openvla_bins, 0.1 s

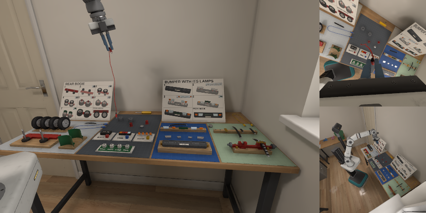R -254 -297 739, 20 84 51, 89 -37 27, 9. Base. Camera 425, -4 -95 -32

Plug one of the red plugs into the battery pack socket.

150 126 130 134 128 129 0 128 128 128
